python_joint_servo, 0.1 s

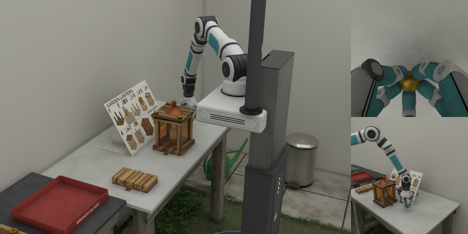R joints 43 66 86 0 29 7, 477 -385 47, 0 0 -100, 64 -77 0, 19, tips 0 -17 146, 17 -6 146, 10 14 146, -11 14 146, -17 -5 146. Torso joints 839. Base. Camera -486 1676 1073, 41 -81 -41, -89 -45 -1
arm.servo_j([0.748, 1.145, 1.497, 0.006, 0.498, 0.128])
arm.gripper.move(0.019)
arm.move_thumb(0.000, -0.017, 0.146)
arm.move_index(0.017, -0.006, 0.146)
arm.move_middle(0.010, 0.014, 0.146)
arm.move_ring(-0.011, 0.014, 0.146)
arm.move_little(-0.017, -0.005, 0.146)
torso.move(0.839)
base.move(0.000, 0.000, 0.000)

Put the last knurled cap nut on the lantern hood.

arm.servo_j([0.731, 0.994, 1.660, 0.005, 0.488, -0.204])
arm.gripper.move(0.004)
arm.move_thumb(0.000, -0.012, 0.143)
arm.move_index(0.006, -0.003, 0.140)
arm.move_middle(0.004, 0.006, 0.141)
arm.move_ring(-0.005, 0.007, 0.142)
arm.move_little(-0.008, -0.003, 0.141)
